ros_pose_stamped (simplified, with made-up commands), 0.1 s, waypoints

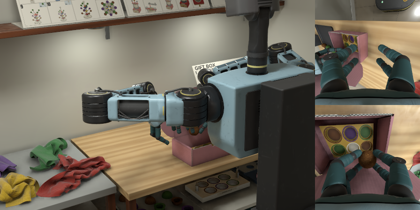R 477 -60 118, 6 24 -97, 1 97 24, 23, tips 19 -19 131, 19 19 131, -19 19 131, -19 -19 131. L 408 102 154, 0 -50 -87, 0 87 -50, 46, tips 18 31 131, 19 -31 131, -19 -31 131, -19 30 131. Base. Camera -972 952 827, 82 -47 -32, -51 -86 -3
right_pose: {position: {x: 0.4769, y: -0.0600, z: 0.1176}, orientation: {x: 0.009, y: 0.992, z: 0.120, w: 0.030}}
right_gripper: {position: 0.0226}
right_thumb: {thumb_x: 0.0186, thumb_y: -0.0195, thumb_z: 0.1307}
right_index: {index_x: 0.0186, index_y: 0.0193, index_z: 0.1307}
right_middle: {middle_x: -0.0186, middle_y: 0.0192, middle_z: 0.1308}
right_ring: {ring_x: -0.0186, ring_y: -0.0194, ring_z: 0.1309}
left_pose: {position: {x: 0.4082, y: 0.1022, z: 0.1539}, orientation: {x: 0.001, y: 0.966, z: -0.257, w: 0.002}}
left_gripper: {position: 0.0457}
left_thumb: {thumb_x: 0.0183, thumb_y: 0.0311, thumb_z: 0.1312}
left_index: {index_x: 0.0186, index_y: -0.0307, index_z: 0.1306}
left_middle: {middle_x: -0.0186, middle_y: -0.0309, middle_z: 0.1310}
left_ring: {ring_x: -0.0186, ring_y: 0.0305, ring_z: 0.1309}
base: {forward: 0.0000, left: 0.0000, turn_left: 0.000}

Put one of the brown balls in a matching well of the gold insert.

right_pose: {position: {x: 0.4820, y: -0.0514, z: 0.0676}, orientation: {x: 0.009, y: 0.993, z: 0.117, w: 0.031}}
right_gripper: {position: 0.0080}
right_thumb: {thumb_x: 0.0182, thumb_y: -0.0150, thumb_z: 0.1294}
right_index: {index_x: 0.0196, index_y: 0.0122, index_z: 0.1286}
right_middle: {middle_x: -0.0176, middle_y: 0.0118, middle_z: 0.1286}
right_ring: {ring_x: -0.0176, ring_y: -0.0122, ring_z: 0.1288}
left_pose: {position: {x: 0.4082, y: 0.1019, z: 0.1539}, orientation: {x: 0.001, y: 0.967, z: -0.254, w: 0.002}}
left_gripper: {position: 0.0462}
left_thumb: {thumb_x: 0.0183, thumb_y: 0.0315, thumb_z: 0.1310}
left_index: {index_x: 0.0186, index_y: -0.0311, index_z: 0.1306}
left_middle: {middle_x: -0.0186, middle_y: -0.0316, middle_z: 0.1310}
left_ring: {ring_x: -0.0186, ring_y: 0.0307, ring_z: 0.1309}
base: {forward: 0.0007, left: -0.0003, turn_left: 0.000}
